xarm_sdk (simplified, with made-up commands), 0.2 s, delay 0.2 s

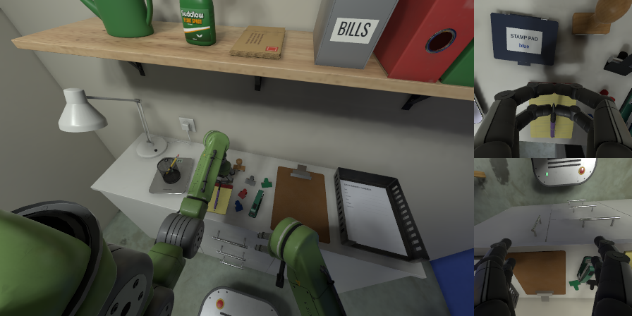R 306 -72 110, 23 -5 -97, 4 100 -4, 126, tips 18 -74 147, 18 74 147, -18 74 147, -18 -74 147. L 550 213 49, 7 1 -100, 6 -100 -1, 0, tips 19 8 130, 18 -5 130, -18 -8 131, -18 11 131. Camera 110 21 729, 64 17 -74, 26 -97 0
right.set_servo_cartesian([306.0, -71.5, 109.5, -177.7, 13.7, 178.0])
right.set_gripper_position(850)
right.move_thumb(18.4, -73.8, 146.7)
right.move_index(18.4, 73.6, 146.7)
right.move_middle(-18.4, 73.6, 146.7)
right.move_ring(-18.4, -73.7, 146.7)
left.set_servo_cartesian([550.2, 213.1, 49.3, -179.5, -4.1, 3.4])
left.set_gripper_position(0)
left.move_thumb(18.6, 8.0, 130.0)
left.move_index(18.4, -4.9, 130.1)
left.move_middle(-18.4, -8.3, 130.8)
left.move_ring(-18.4, 10.9, 130.6)

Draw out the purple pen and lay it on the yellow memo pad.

right.set_servo_cartesian([305.1, -71.7, 109.6, -177.7, 13.7, 178.1])
left.set_servo_cartesian([558.8, 214.2, 8.4, -179.8, 1.4, 3.4])
left.move_thumb(18.6, 5.9, 129.2)
left.move_index(18.4, -2.2, 128.2)
left.move_middle(-18.4, -3.8, 128.8)
left.move_ring(-18.4, 6.6, 128.6)
